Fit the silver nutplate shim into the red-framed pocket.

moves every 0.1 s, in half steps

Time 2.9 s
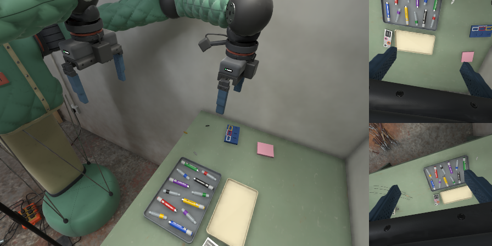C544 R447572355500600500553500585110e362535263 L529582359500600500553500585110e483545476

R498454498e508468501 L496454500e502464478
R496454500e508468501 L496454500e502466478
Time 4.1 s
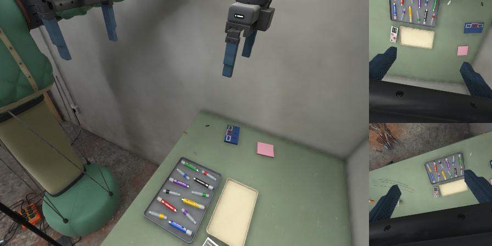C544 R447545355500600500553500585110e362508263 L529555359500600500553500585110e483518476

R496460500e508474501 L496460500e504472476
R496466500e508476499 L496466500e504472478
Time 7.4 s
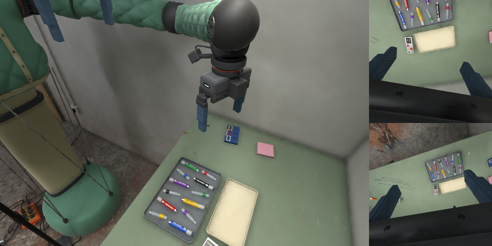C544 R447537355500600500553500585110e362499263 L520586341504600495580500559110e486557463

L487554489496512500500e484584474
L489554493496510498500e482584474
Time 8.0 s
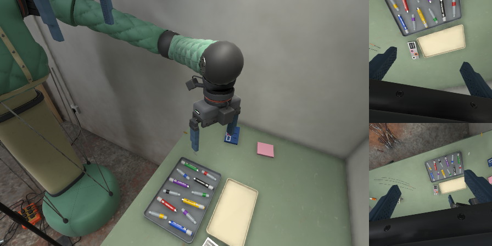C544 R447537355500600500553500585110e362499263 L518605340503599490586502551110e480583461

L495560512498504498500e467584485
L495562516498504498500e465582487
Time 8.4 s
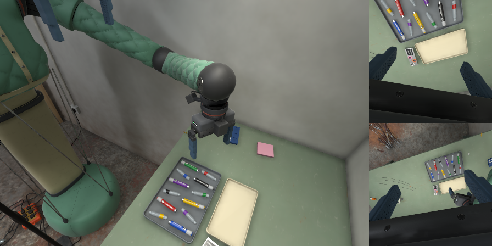C544 R447537355500600500553500585110e362500263 L518619344503599488587503549110e472602462

L497562528e458574494
L497562532e458570496
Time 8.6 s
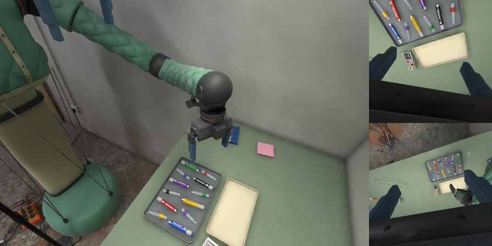C544 R447537355500600500553500585110e362499263 L518626347503599488588503548110e468610463

L499566536500498500500e456570498
L498564540e454566500
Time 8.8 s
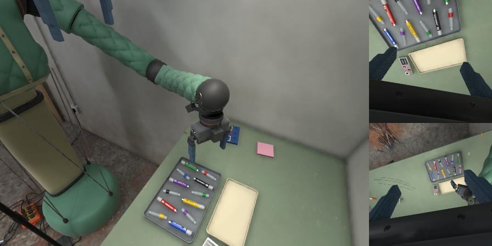C544 R447537355500600500553500585110e362500263 L519633351503599487587503549110e463618464

L498562544502498500500e454562500
L496562546504496500500e454556500
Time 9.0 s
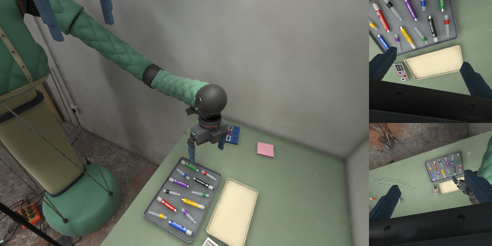C544 R447537355500600500553500585110e362500263 L519640356503599488587503550110e458625466

L496562548e454554502
L495558550504496500500e455548504
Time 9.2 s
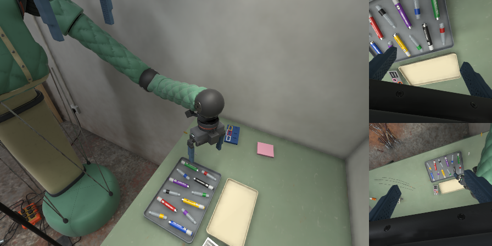C544 R447537355500600500553500585110e362500263 L518647362503599489586503551110e452632467

L495558552504496500500e457546504
L493554552504496500500e457542504
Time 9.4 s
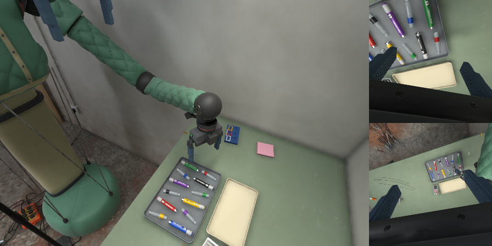C544 R447537355500600500553500585110e362500263 L518654367503600490585503552110e447637469

L491554551504496500500e459538504
L491550551506496501500e462534502
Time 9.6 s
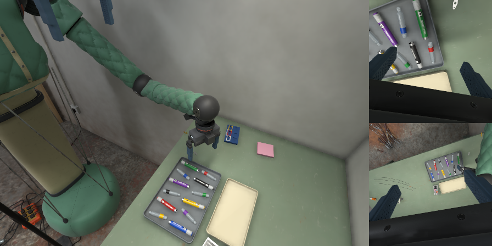C544 R447537355500600500553500585110e362500263 L518660373502600492584502553110e442642472

L491546551506494501500e466530503
L491546549506496501500e466528503
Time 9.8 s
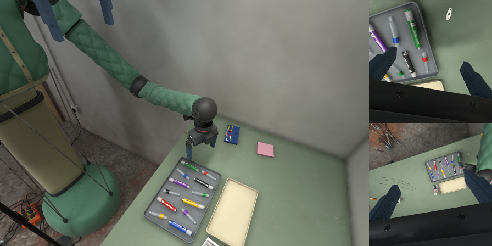C544 R447537355500600500553500585110e362500263 L517665379502600494583502555110e437646473

L492542547506496501500e470524501
L490538543504496502500e472522501
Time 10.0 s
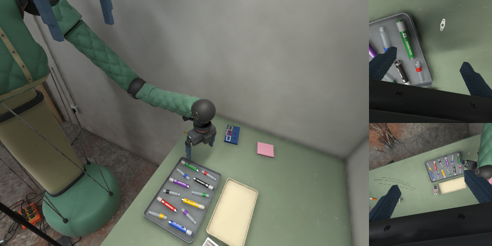C544 R447537355500600500553500585110e362500263 L516669383501600496583501556110e433649475

L490532539504496500500e476518500
L488528537504496500500e478514500
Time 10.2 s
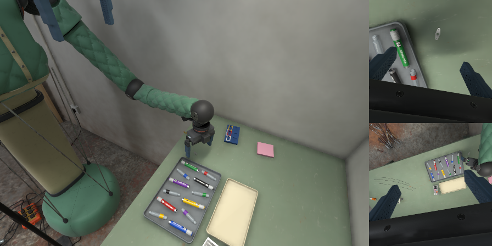C544 R447537355500600500553500585110e362500263 L515674388501600497582501557110e429652476

L491524533504498500500e484510499
L491520527504498500500e488508497
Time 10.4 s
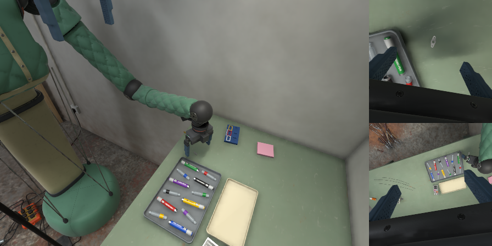C544 R447537355500600500553500585110e362500263 L515677392500600498581501558110e426653477

L492516523504498500500e492506495
L494510518e497504494
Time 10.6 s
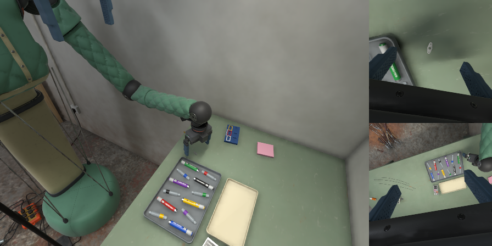C544 R447537355500600500553500585110e362500263 L514678394500600499581500559110e424655478

L495504512e501500492
L495502508
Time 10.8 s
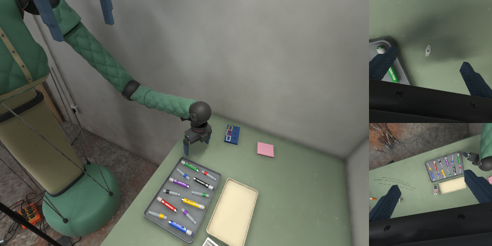C544 R447537355500600500553500585110e362500263 L514680395500600500581500559110e423655479

L496498504502498500500
hold
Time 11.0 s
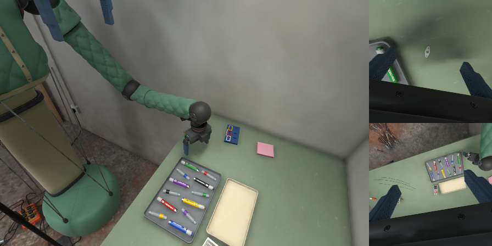C544 R447537355500600500553500585110e362500263 L514680395500600500581500559110e423655479

L498496498500500500500
hold
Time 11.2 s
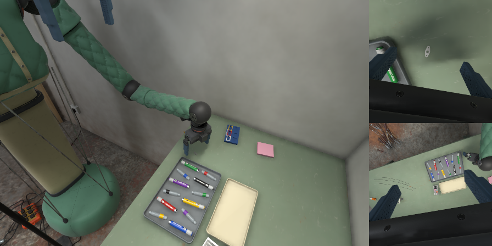C544 R447537355500600500553500585110e362500263 L514680395500600500581500559110e423655479

L498498500500500500460
L496506498500500500460
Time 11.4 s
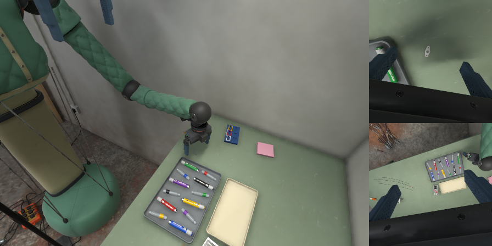C544 R447537355500600500553500585110e362500263 L514680395500600500581500559098e423655479

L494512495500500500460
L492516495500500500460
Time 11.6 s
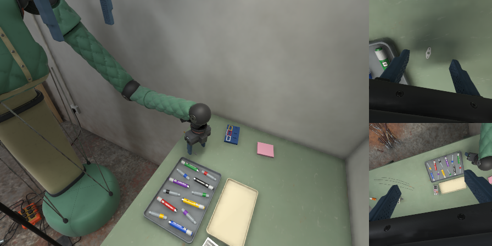C544 R447537355500600500553500585110e362500263 L514682395500600500581500559070e423656478

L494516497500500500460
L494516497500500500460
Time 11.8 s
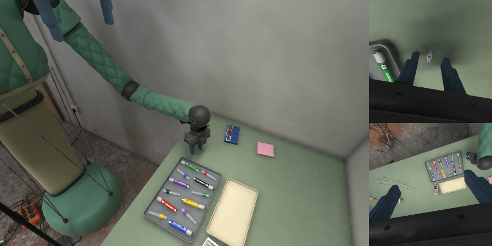C544 R447537355500600500553500585110e362500263 L513684395499600500581500559028e422656478

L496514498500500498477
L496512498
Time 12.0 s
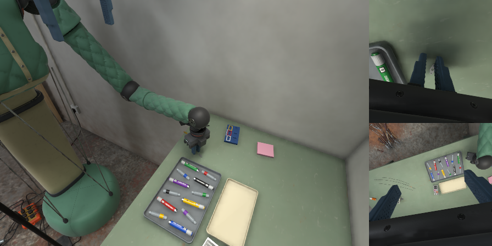C544 R447537355500600500553500585110e363500263 L513686394500600500581500559016e422656479

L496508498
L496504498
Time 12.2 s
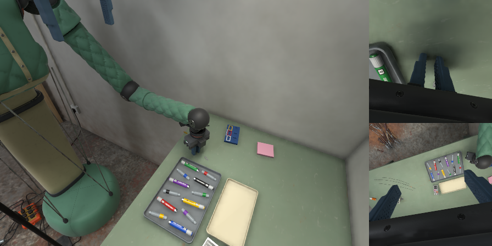C544 R447537355500600500553500585110e363500263 L513687394500600500581500559016e421657479

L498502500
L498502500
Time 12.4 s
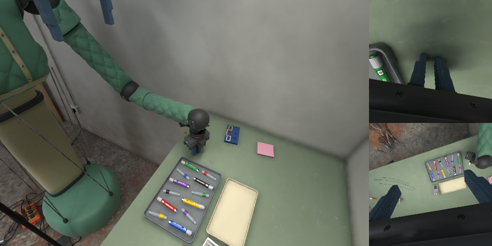C544 R447537355500600500553500585110e363500263 L513688394500600500581500559016e421657479

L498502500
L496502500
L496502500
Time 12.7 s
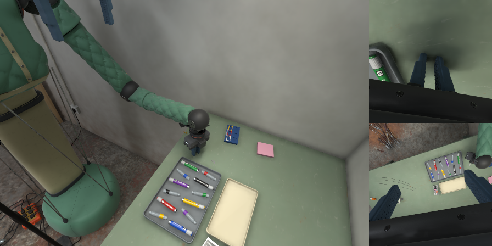C544 R447537355500600500553500585110e363500263 L513688394500600500581500559015e421657479

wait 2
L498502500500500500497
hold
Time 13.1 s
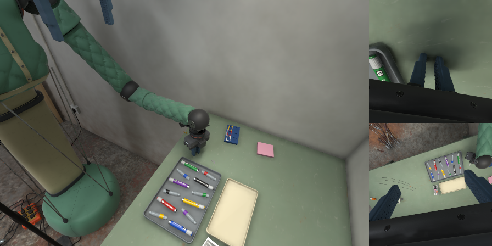C544 R447537355500600500553500585110e363500263 L513688394500600500581500559015e421657479

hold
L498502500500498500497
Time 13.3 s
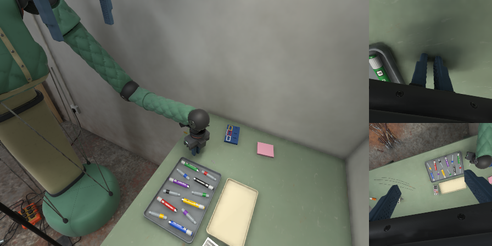C544 R447537355500600500553500585110e363500263 L513688394500600500581500559013e421657478

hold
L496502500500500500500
